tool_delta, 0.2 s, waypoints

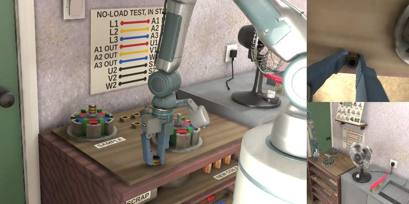R 52 578 1097, 0 100 1, 86 0 51, 25. Camera 604, 2 34 94, 100 -6 0

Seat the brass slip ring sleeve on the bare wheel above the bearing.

R502503490500500501475
